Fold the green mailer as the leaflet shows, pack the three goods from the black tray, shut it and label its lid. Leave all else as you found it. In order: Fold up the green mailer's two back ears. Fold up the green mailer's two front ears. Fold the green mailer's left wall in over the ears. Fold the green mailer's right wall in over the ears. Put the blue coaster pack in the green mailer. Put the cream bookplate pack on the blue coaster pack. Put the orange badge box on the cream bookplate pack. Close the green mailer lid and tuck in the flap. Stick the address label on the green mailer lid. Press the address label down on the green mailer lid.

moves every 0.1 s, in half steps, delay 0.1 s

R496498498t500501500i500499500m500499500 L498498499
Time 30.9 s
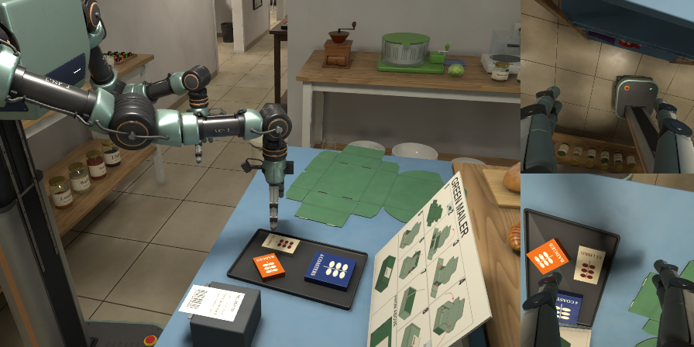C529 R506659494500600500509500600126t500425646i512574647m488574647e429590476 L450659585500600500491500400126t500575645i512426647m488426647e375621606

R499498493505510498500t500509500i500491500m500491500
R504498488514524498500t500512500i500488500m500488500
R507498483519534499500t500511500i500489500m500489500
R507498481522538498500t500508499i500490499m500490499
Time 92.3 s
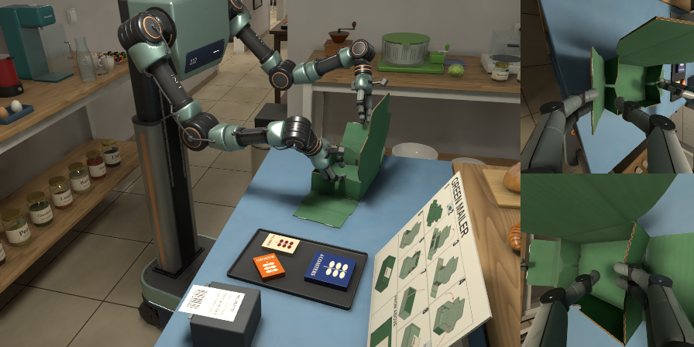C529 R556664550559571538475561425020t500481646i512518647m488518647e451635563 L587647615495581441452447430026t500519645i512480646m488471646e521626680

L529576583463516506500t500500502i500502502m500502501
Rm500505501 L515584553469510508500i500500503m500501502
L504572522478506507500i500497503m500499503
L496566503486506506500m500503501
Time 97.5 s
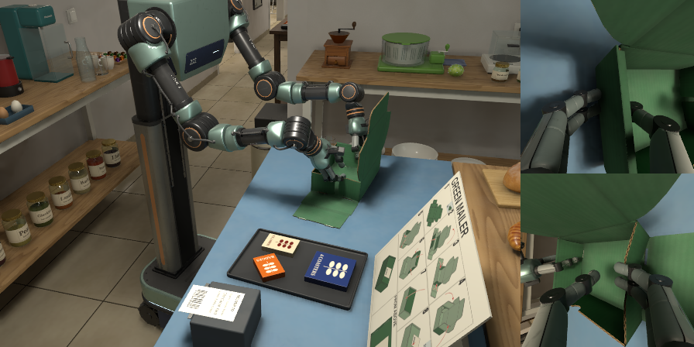C529 R556664550559571538475561425020t500481646i512518647m488518646e451635563 L583677590513584448442464427022t500524645i512484645m488485644e506631658

L499498502488504489500t500483494m500509498
L497498501494502495500t500482493i500510497
Lt500481493i500511497m500509498
L498498499t500480492i500512496m500510497
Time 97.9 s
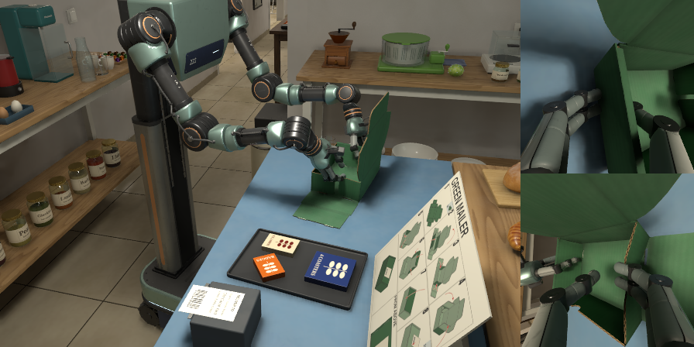C529 R556664550559571538475561425020t500481646i512518647m488518646e451635563 L583677590516580442439462430022t500524645i512485645m488485644e504634662

Lt500480492m500511497
Lt500479492i500513495m500512497
L498496499t500478491i500514495
L497494501i500515494m500513496
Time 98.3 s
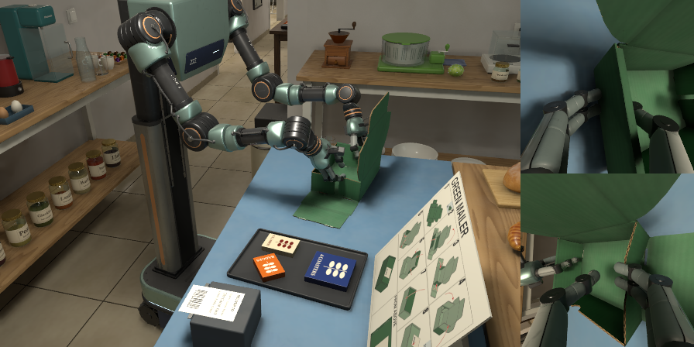C529 R556664550559571538475561425020t500481646i512518647m488518646e451635563 L583677590516580442439462430021t500523645i512485646m488485645e504634661

L497492501t500477490m500514495
hold
Ri500514504 Lt500476489i500516494m500515495
Lt500476489i500517493
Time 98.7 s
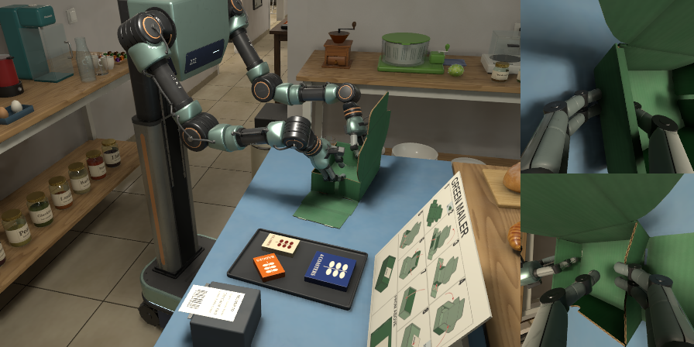C529 R556664550559571538475561425020t500481646i512518647m488518646e451635563 L583676590516580442439462430019t500522645i512485646m488485645e504634661

Lt500476488i500518492m500516494
Ri500514503
Lt500476488i500519492m500518493
Rm500506502
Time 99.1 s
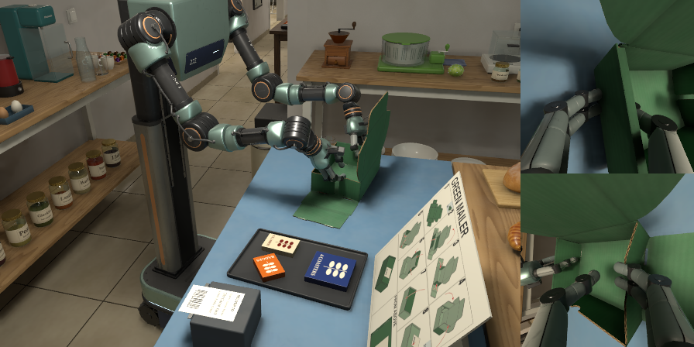C529 R556664550559571538475561425020t500481646i512518647m488518646e451635563 L583676590516580442439462430016t500519644i512486645m488486645e504634662

hold
L496498498
L496498498502500501500t500483493i500513495m500513496
Ri500515502 L496498495514496507500t500495499i500504499m500504499
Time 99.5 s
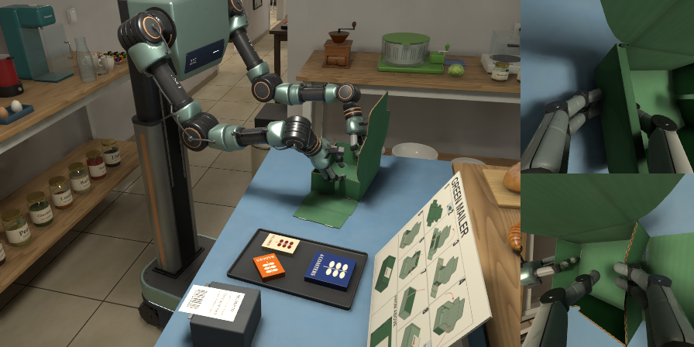C529 R556664550559571538475561425020t500481646i512518647m488518647e451635563 L583676590516580443439462430016t500519644i512486645m488486645e504634662

L496500491528492510500t500501500i500499500m500499500
Ri500514502 L497502489534488504500t500502500i500498500m500498500
L494502490532488494500t500497500i500503499m500502500
L495502493520492492500t500486495i500513496m500512497
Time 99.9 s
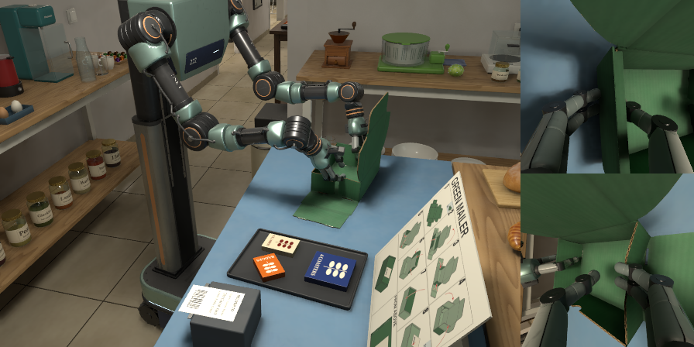C529 R556664550559571538475561425020t500481646i512518646m488518647e451635563 L583677589516590460446475420021t500521644i512483646m488483646e506630654

Lt500475489i500522491m500521492
Rm500506501 Lt500475487i500524489m500523490
Lt500476488i500524489
Ri500513503 Lm500522490
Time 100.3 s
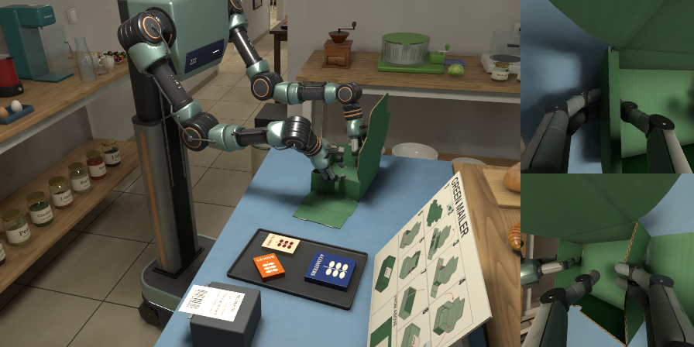C529 R556664550559571538475561425020t500481646i512519646m488518647e451635563 L583677589520592466447481417011t500514643i512486646m488486645e504629651

L497498496499500502500t500481490i500522490
Ri500512503 L498496499494502503500t500483492i500521491
L499496502488506505500t500485494i500518493m500517493
Ri500511503 L501496503483508507500t500483492i500519492m500518492
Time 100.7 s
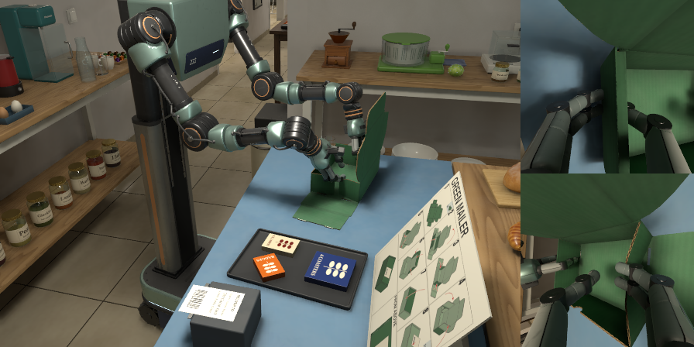C529 R556664550559571538475561425020t500481646i512519647m488518646e451635563 L583677589518591464446478418005t500511642i512489645m488489644e504629651

L501494503478508507500t500485493i500516493m500515494
L500494504476508503500t500488494i500513494m500512495
L500494504476508499500
Ri500510503m500507502 L500498504479506493500i500512495m500511496
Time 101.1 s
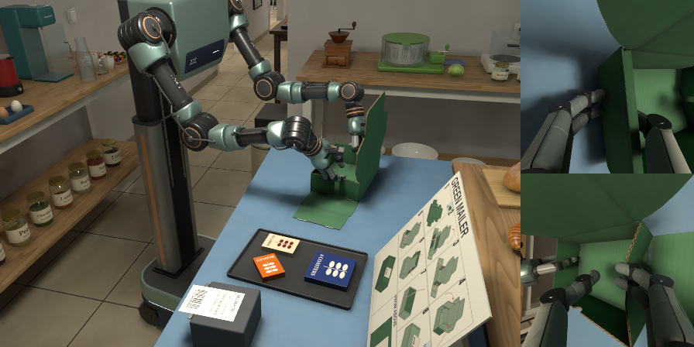C529 R556664550559571538475561425020t500481646i512519647m488517646e451635563 L583677589513585449443465426006t500514644i512490645m488490644e506631657

L499496502485504490500t500483491i500514494m500512495
Ri500510502 L499494502491502491500t500483492i500513495m500511496
Ri500510502 L500490500t500480490i500515494m500513495
Lt500478488i500517492m500515493
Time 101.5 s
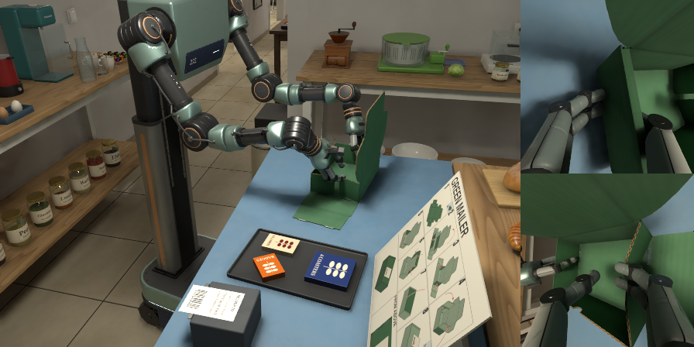C529 R556664550559571538475561425020t500481646i512519647m488517646e451635563 L583676590516580443439462430007t500515644i512490645m488490644e504634661

Lt500476487i500518491m500516493
Ri500509502m500508502
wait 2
L495500497494500486500
L490504493491496470500
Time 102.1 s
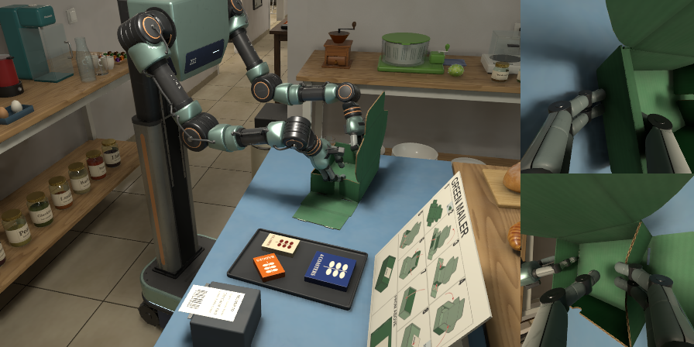C529 R556664550559571538475561425020t500481646i512519647m488517646e451635563 L583676589517581443440463429007t500514644i512490645m488490644e504634661

L488506494489494465500
Ri500509502m500509503 L488504496488494462500
Rm500508502 L492504498485498465500
L494506499481500467500
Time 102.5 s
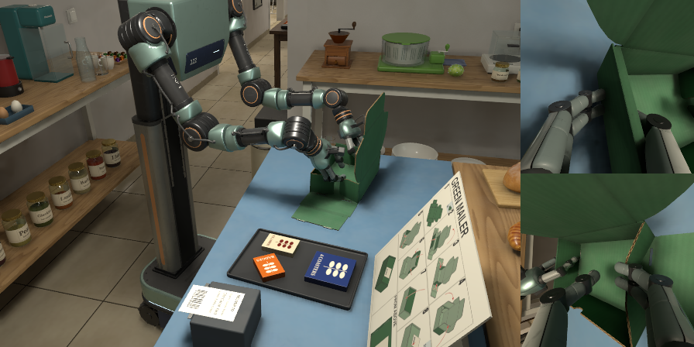C529 R556664550559571538475561425020t500481646i512519647m488518647e452635563 L583677589537572441436474428005t500513644i512490645m488491644e492639662

Ri500509502 L495504502482502470500
Rm500507502 L495506502484502474500
L496512503485504476500
Ri500513503 L497516501486506479500t500484491i500515493m500512495
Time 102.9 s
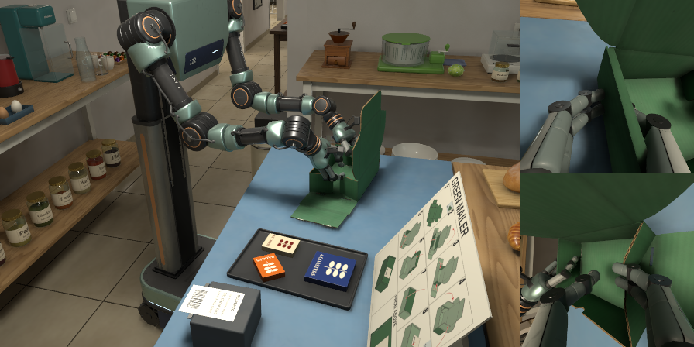C529 R556663550559571538475561425019t500481646i512515646m488518647e451635563 L582676588550559437433480429005t500512643i512490646m488490644e484642664

L499518502t500494498i500505498m500504499
Ri500515504 Lt500500501i500501500m500501500
Ri500515504 L498518504490510488500t500500501i500501500
Ri500514503m500507501 L494514503t500499500
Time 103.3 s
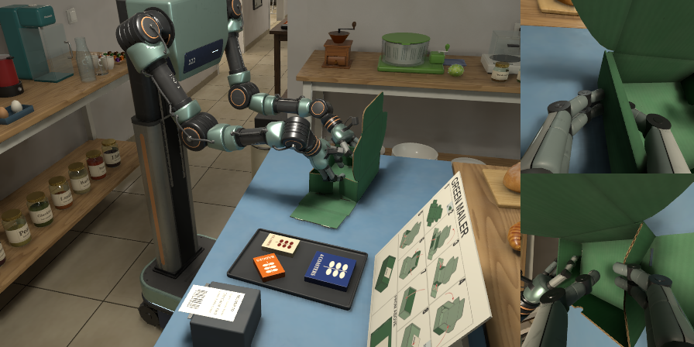C529 R556664550559571539475562425019t500481646i512517646m488519647e452635563 L583676588554555436433482428007t500513644i512489646m488489645e482642664

L494514503494508495500t500498499
Rm500505500 L494512503497508501500
Ri500514503m500504500 Li500503499m500504499
Lt500497499i500504499
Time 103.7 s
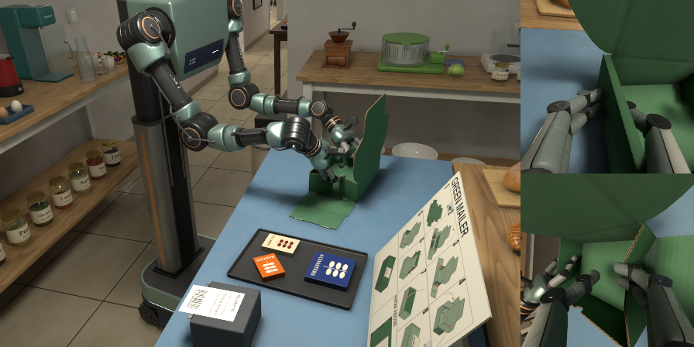C529 R556664550559571539475562425021t500481646i512517646m488520647e452635563 L583676588553554435432481429009t500514644i512488646m488488645e482642664

Rm500503501 Lt500497498m500505498
Li500505498m500506498
Rm500502501 L495510504498506499500t500501498i500501498m500502498
L495500502502506505500t500507500i500493498m500496499
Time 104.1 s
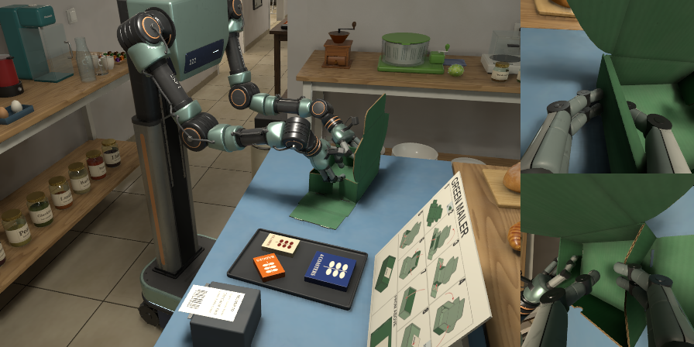C529 R556664550559571539475562425021t500481646i512517646m488520647e452635563 L583676588553554435432481429009t500513644i512487646m488488645e482643665

R497506501i500515503m500501500 L495488497507506513500t500510501i500491499m500493500
R497492501 L496478495514502521500t500511502i500490500m500491501
R495474497m500501500 L499472497521500529500t500505502i500494502m500493502
R490462488m500499500 L501458498523500537500t500501501i500498501
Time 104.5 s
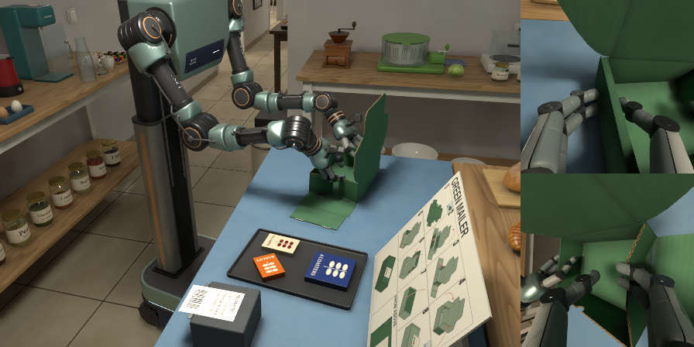C529 R556663550559571539475561425024t500481646i512524648m488521647e452635563 L582673587545565439433479428026t500523644i512479645m488481645e485641662

R483460476502502501500i500501501m500498500 L504440502523500542500i500500501
R464480447500508509500i500490498m500497499 L503426504518502543500
R449504421500514518500i500488498 L499422502514504546500t500497500i500503500m500503500
R444524410499518524500i500490498 L479446484507502547500t500497499
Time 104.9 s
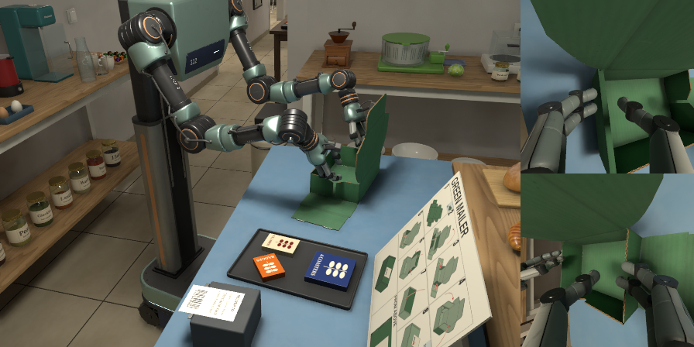C529 R551658542557574536469560426024t500481646i512526649m488519647e450634558 L582661587523583449440471426028t500523645i512478646m488478646e499634656

R443536407500520527500 L458478469501496546500t500488496i500509497m500509497
R443542411500522527500i500497499 L446500461497494544500t500498500i500502500m500502500
R444542412500522527500 L445506458497492541500t500489496i500509497m500509497
R446542413499522529500 L444520455497492539500t500504503i500498502m500498502
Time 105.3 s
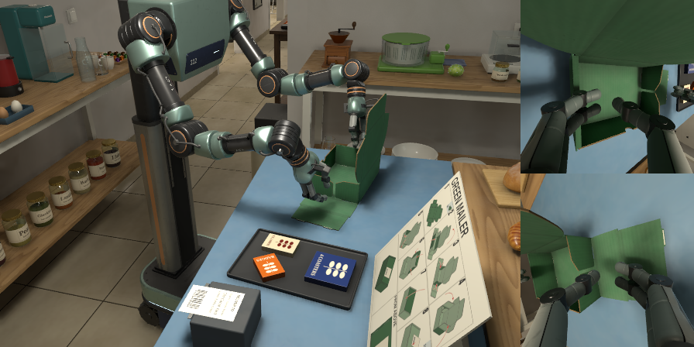C529 R539666522547584528447552433020t500481646i512519647m488518646e445632547 L574657581496587450455454424016t500516643i512483645m488484645e509626650

R450540419498520526500 L445542453497492537500t500495499i500504499m500504499
R468526449498512517500 L460564456499496524500t500506503i500496502m500496502
R487508482 L469576464499498511500
L484550483
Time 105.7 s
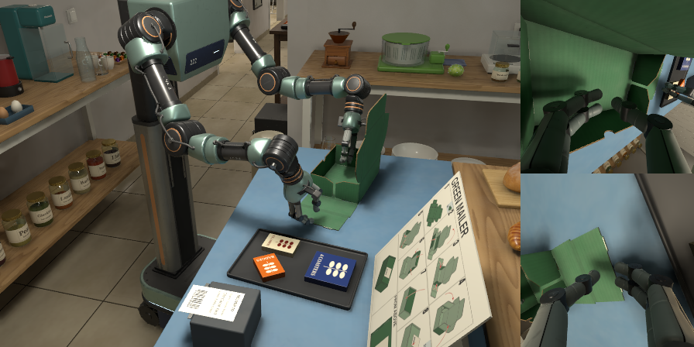C529 R531673507536590523433543439020t500481646i512518647m488518646e444628539 L564667571479583449469445423014t500515644i512485646m488485646e510623646

L492520498
hold
hold
hold
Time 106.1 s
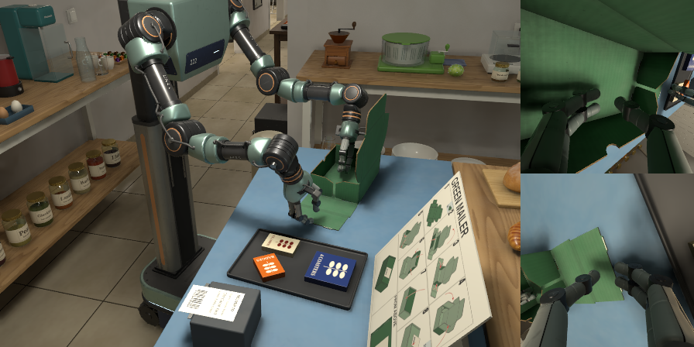C529 R531673508536590523433542439020t500481646i512518647m488518646e444628539 L562672569479583448469444423019t500519646i512482647m488483646e509623645

hold
R501498503 L500498504
hold
L500498504
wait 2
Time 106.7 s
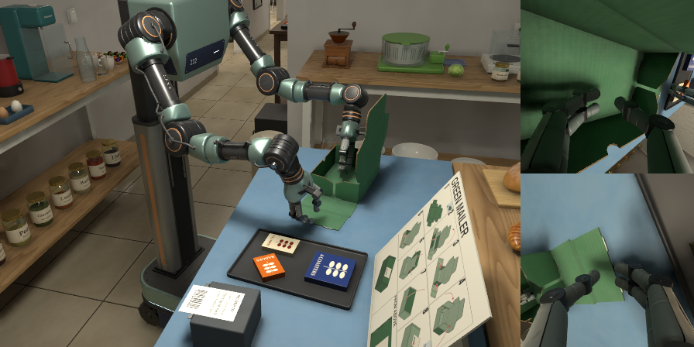C529 R531673508536590523433542439020t500481646i512518647m488518646e444628539 L563672569479583448469444423019t500519646i512482647m488483646e509623645

hold
R504512502 L499516502500498500500
R506526501 L501532503
R505526503497498501500 L501532503500498500500
R504516505 L501522503
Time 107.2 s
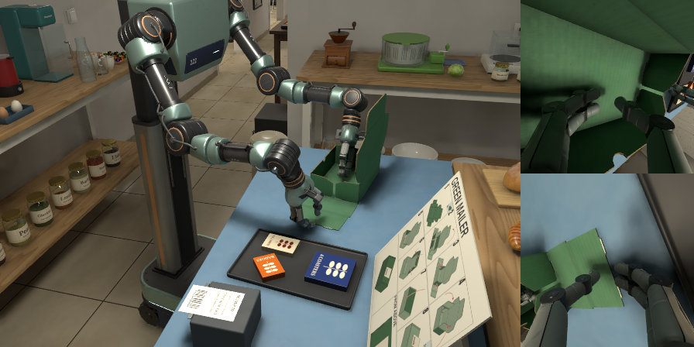C529 R532677508536590523433542439020t500481646i512518647m488518646e445628540 L563676569480583448470444422019t500519646i512482647m488483646e509623646

R506506514500500500500 L499516502
R507500517 L496516503
R506498514m500501501 Lm500496501
R505496507 Li500495502m500495502
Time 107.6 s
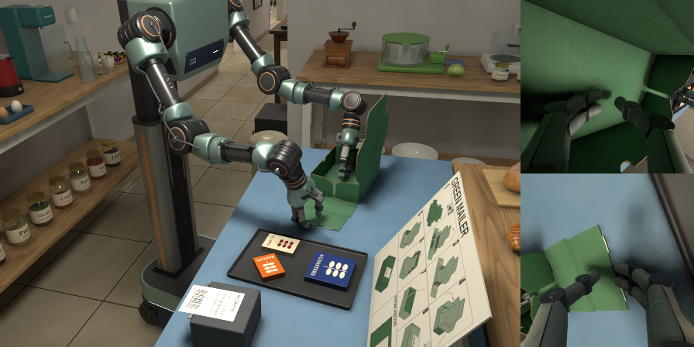C529 R533678510536591523433542438020t500481646i512518647m488519646e446628541 L563679569481583448470444422015t500519646i512486645m488486645e510622646

R503488506 Li500493503m500493503
R502476505m500498500 Li500492503m500492503
R502462505m500496500 Li500491503m500491503
R504452509m500495499 Li500491503m500491503
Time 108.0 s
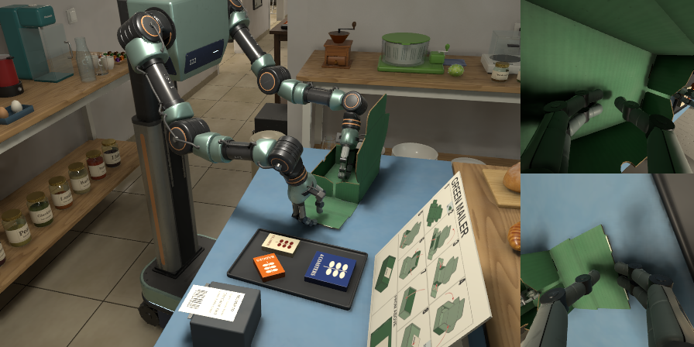C529 R533675510536591522433542438022t500481646i512518647m488522648e447628541 L563679569481583448470445422016t500519646i512486645m488486645e510622646

R506442514m500494499 Li500490504m500490504
R511432522m500494498 Li500489504m500489504
R517428532m500493498 Li500489504m500489504
R523426539 Li500489504m500489504
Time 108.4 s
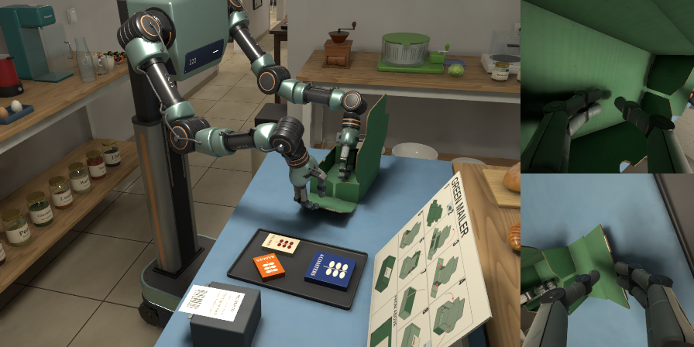C529 R535663513536591523433542438021t500481646i512518647m488520648e448628541 L563678569481583448470445422017t500519646i512485646m488485646e510622646

R529428552m500494498 Li500488503m500488503
R536434561 Li500488503m500488503
R539448568 L496516503i500488503m500488503
R541462569 Li500488503m500488503
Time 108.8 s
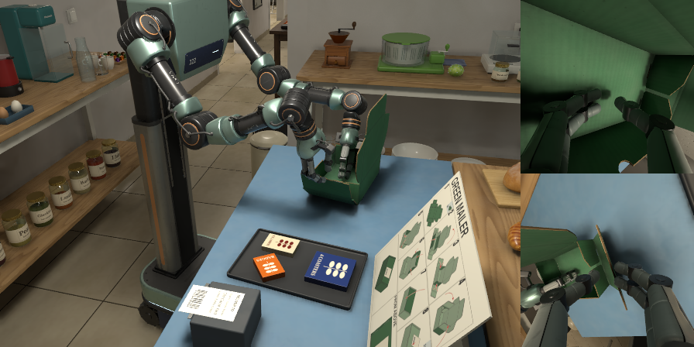C529 R541649524536591523433542438019t500481646i512518647m488517646e455626546 L563678569481583448470444422018t500519646i512484646m488484646e510622646

R536476564 Li500487503m500487503
R525490547499496497500t500504500i500496500m500500501
R496496503499482488500t500504499i500497499m500499500
R464498456498466478500t500506498i500496499m500498500 Li500486503m500486504
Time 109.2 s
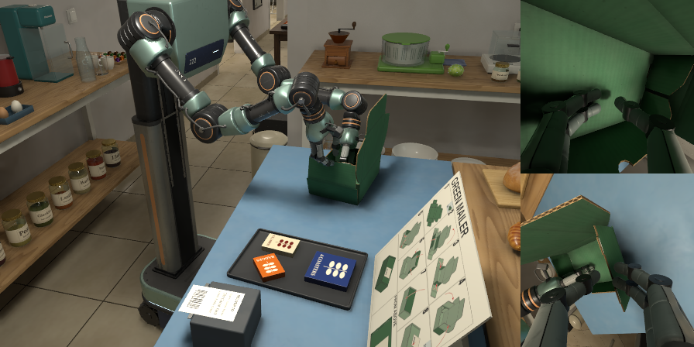C529 R547644536537590523436543437016t500482646i512517647m488515646e462625555 L563678569481583448470444423018t500519646i512484646m488484646e510622646

R442502429497458471500
R435510421501458469500t500505498i500496499m500496499
R433528417508464468500 Lm500485504
R435548417515472467500t500504499i500496499m500497499 Li500486504
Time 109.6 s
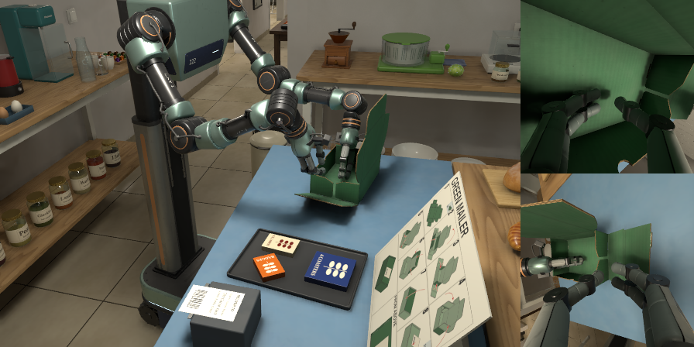C529 R535645521546582535466552422008t500488644i512513646m488512645e448627541 L563678569481583448470444422019t500519646i512483646m488483646e510622646

R443570427523480469500t500498501i500500501m500500501
R452590441526486473500t500496502i500502501m500503501
R475594471524490481500 Li500486503
R491590495521492486500m500502501 Lm500486503
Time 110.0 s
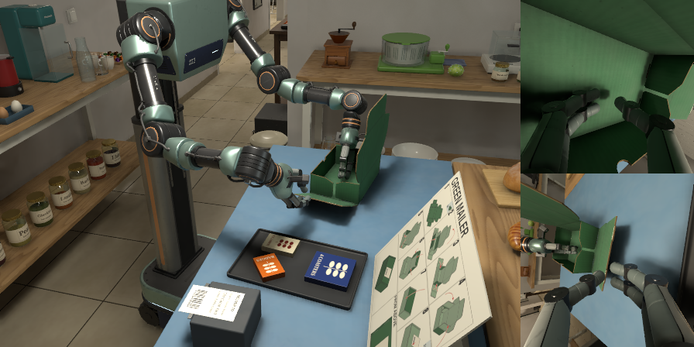C529 R524661507555564553489569429008t500487644i512512646m488512646e432625529 L563678569481583448470444422020t500519646i512482647m488482647e510622646

R501574507515494490500
R501544507
R501514503
R500500500500500500500
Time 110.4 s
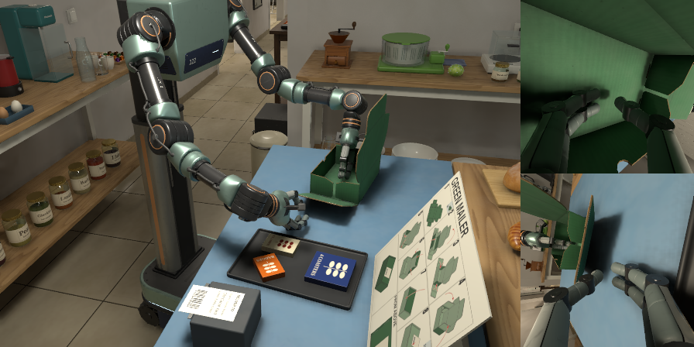C529 R524673508557555561496576435011t500486645i512513646m488514647e437624529 L563678569481583448470444422020t500519646i512482647m488482647e510622646

Lm500485503
R502498501
R504500502499500502500
R503500504t500497501i500502501m500502500
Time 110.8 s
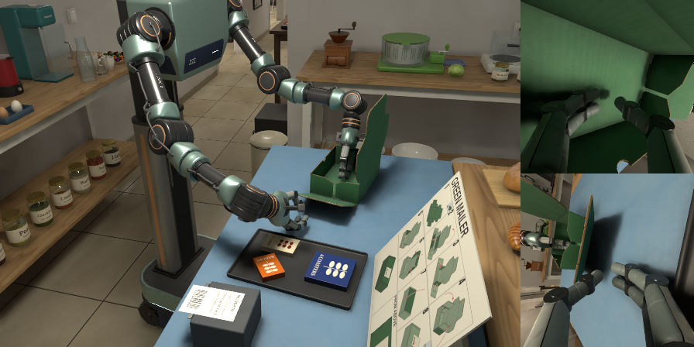C529 R523673508557555561496576435011t500486645i512513646m488514647e437623529 L563678569481583448470444422020t500519646i512482647m488482647e510622645

R512498515503498499500t500496501i500504501m500503500
R528498533509496496500t500498500i500502500m500502500
R539482538t500494500i500506500m500506500
R537460533t500499500i500501500m500501500
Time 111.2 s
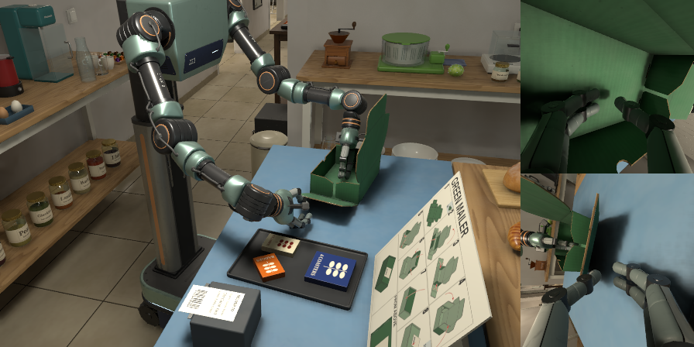C529 R527673512557552564498578438016t500483646i512516647m488516647e439623530 L563678569481583448470444422020t500519646i512482647m488482646e510622645

R540444532500500500500t500492500i500507500m500507500
R543444538t500497500i500501500m500501500
R552450547t500489500i500508500m500508500 Lm500486504
R556462552t500495500i500502500m500501500
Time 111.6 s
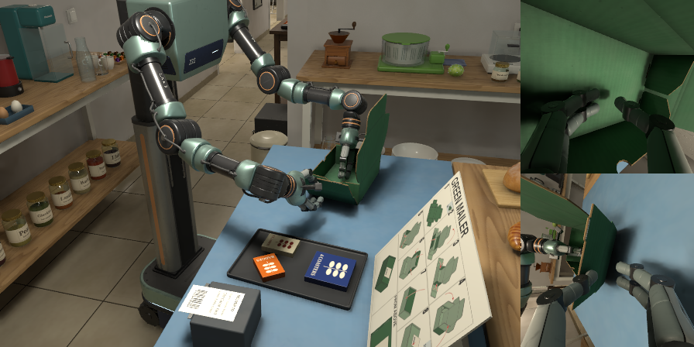C529 R536662519557552564498578438026t500477645i512520647m488521647e442625533 L563678569481583448470444422020t500519646i512482647m488482646e510622645

R560472558t500487500i500509500m500509500
R559482560t500494500i500502500m500502500
R551496554t500487499i500509500m500509500
R537508542t500493500i500503500m500503500
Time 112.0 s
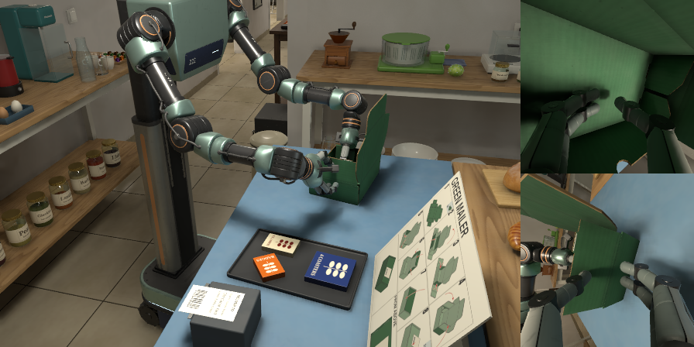C529 R548657531557552564498579438042t500468645i512527647m488527647e449626539 L563678569481583448470444422020t500519646i512482647m488482647e510622645

R526516536497500501500t500490499i500508500m500507500
R521518533495502502500t500494500i500504500
R516518529487506507500
R513516523481508510500t500498500
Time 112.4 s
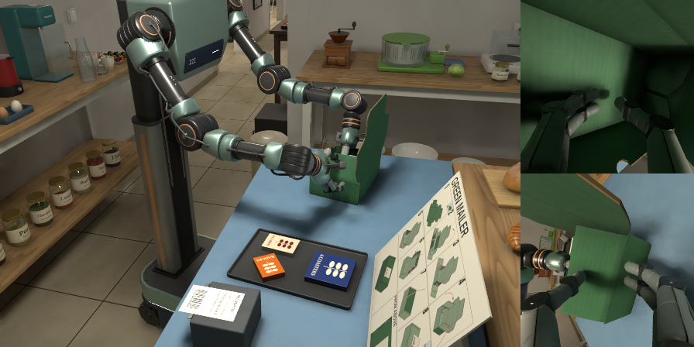C529 R553660538557554562497577436056t500460645i512533647m488533647e453627544 L563678569480583448470444422020t500519646i512482647m488482647e510622645

R510516519475510514500t500500501
R509516514471512516500t500502501 Li500487504
R508518511467514519500t500504501
R509520509467514519500t500501501i500498500m500498500
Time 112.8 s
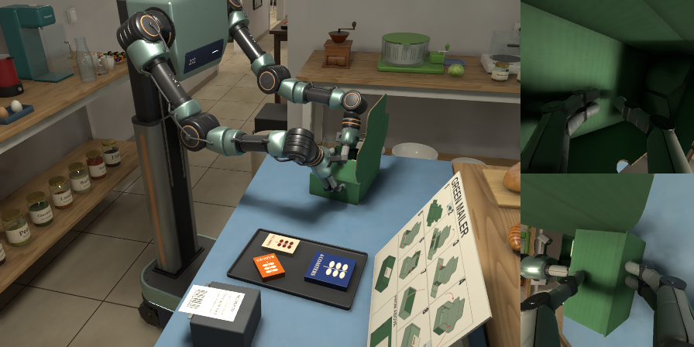C529 R554664541555569547485563424058t500459645i512533647m488534647e453630551 L563678569481583448470444423020t500519646i512482647m488482647e510622645

R510524507467514519500t500505500 Lm500486503
R508528506467514519500t500507500i500497500m500496500 Li500487503
R507528504470514518500t500502499i500498499m500498499
R504530500471512516500t500505499i500495499m500495499
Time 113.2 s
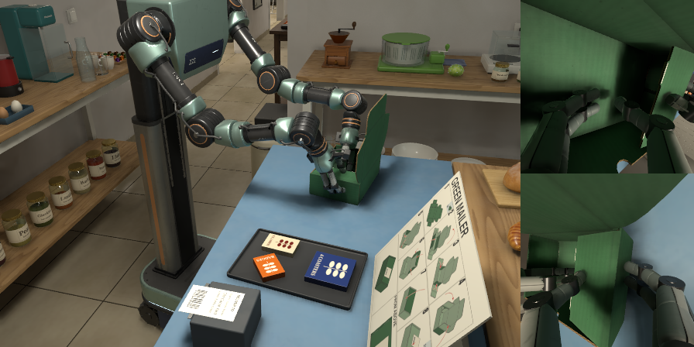C529 R556669542548584524470542414052t500462646i512531647m488531647e457631562 L563678569481583448470444423020t500519646i512482647m488482647e510622645

R505530498475510514500
R504532497480508512500t500506499i500495499m500495499
R500528496486506509500t500505500
R498524495491504504500t500505500i500496500m500497500
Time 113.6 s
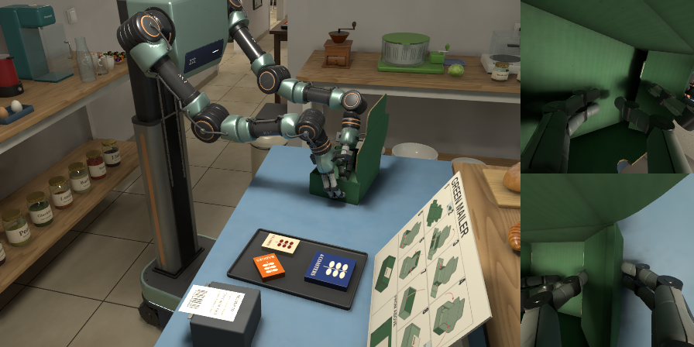C529 R556675542541591507461524411044t500465644i512527646m488527646e460631569 L563678569481583447470444423020t500519646i512482647m488482647e510622645

R499518493495502502500t500504500i500497500m500497500
R502514488t500504500i500497500m500497500
R504508488t500506500i500496500m500496500
R504502493496502503500t500507499i500496499m500496499
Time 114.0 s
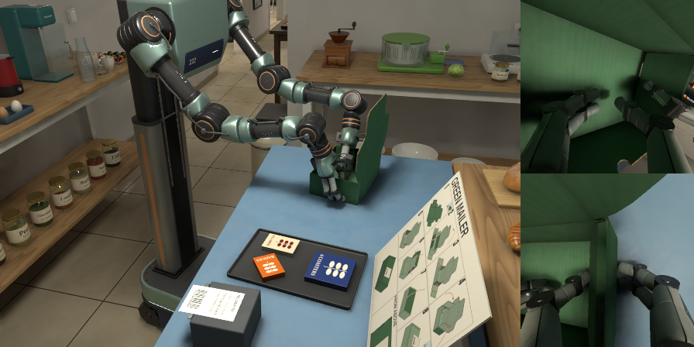C529 R556678540540591503459521411038t500468645i512523646m488524646e460631570 L563678569481583447470444423020t500519646i512482647m488482647e510622645

Rt500508499i500495499m500495499 Li500487503
R501500498t500509498i500495499m500495499 Li500487502
R499500497504498497500t500509498i500495499m500495499
R498498495509496496500t500509498i500495499m500495499
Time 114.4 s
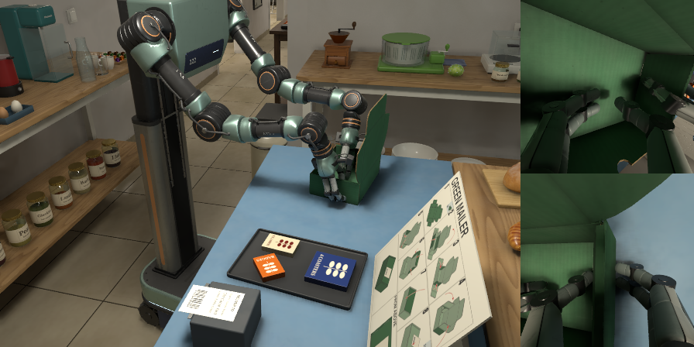C529 R556678540539592502459520411028t500473644i512518645m488519645e461630570 L563678569481583447470444423019t500519646i512482647m488482647e510622645

R497496494514494491500t500509498i500494499m500494499 Lm500485503
R497494494515492488500t500509498i500493499m500494499 Lm500484503
R497494494516492483500t500510498i500493499m500493499
R497494494514492478500t500512497i500492498m500493499 Li500486503
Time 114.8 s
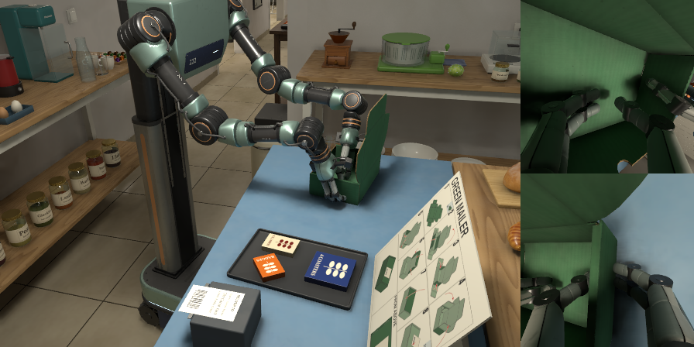C529 R556678539545588512465530412022t500476644i512516645m488515645e459631566 L563678569480583448470444423019t500519646i512482646m488483646e510622645

R497494496508492477500t500514495i500491497m500492498
R497494496500494478500t500516495i500490497m500491498
R499492497498498486500t500517494i500490497
R499488497t500518493i500489496m500491497
